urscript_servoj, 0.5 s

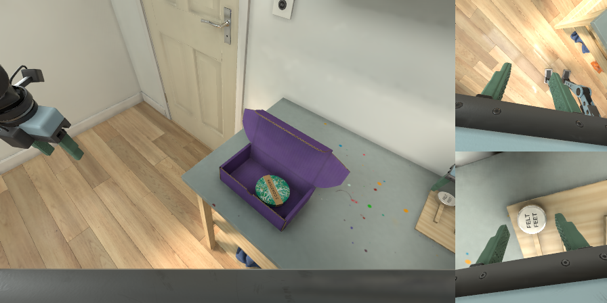R joints 73 72 -83 66 83 -59 42, 438 -643 44, 11 -12 -99, -71 -71 1, 71. L joints 85 68 -66 115 82 -94 35, 431 358 246, 13 0 -99, -16 -99 -2, 60. Torso joints 496. Base. Head 0 50. Camera 119 0 616, 65 0 -76, 0 -100 0
servoj([1.2658, 1.2517, -1.4520, 1.1594, 1.4475, -1.0329, 0.7411]) # right
rq_move(90) # right
servoj([1.4836, 1.1871, -1.1495, 1.9997, 1.4282, -1.6477, 0.6087]) # left
rq_move(117) # left
set_torso([0.496])
set_base([0.000, 0.000, 0.0000])
set_head([0.0011, 0.8697])

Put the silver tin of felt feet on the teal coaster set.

servoj([1.2258, 1.1932, -1.4490, 1.0596, 1.4675, -0.9857, 0.6975]) # right
servoj([1.4841, 1.1861, -1.1494, 1.9991, 1.4280, -1.6483, 0.6089]) # left
